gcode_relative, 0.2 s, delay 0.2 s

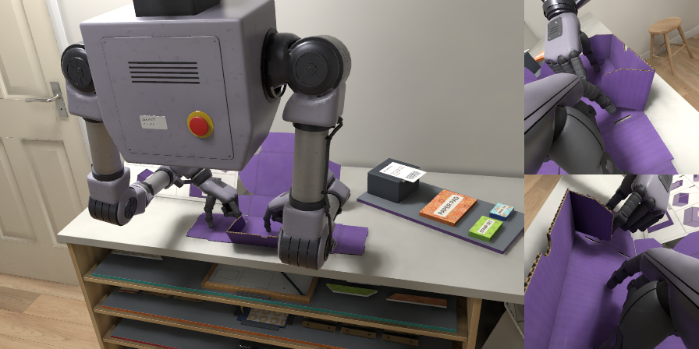R 334 -39 17, 2 0 -100, 35 94 1, 52, tips 15 1 124, 25 92 126, 5 44 75, -11 40 66, -27 37 59. L 322 128 26, -20 -9 -98, -3 100 -9, 51, tips 15 -2 124, 25 -92 125, 5 -44 74, -11 -40 66, -27 -37 60. Base. Camera -794 -418 829, 83 31 -47, 31 -95 -9

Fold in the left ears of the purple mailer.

T1 G91 G1 X0.0 Y0.0 Z0.0 A0.0 B0.0 C0.0 S36.7
T1 M100 (index) 0.0 -1.1 0.3
T2 G91 G1 X6.2 Y18.5 Z5.8 A-0.2 B-5.5 C1.6 S51.3
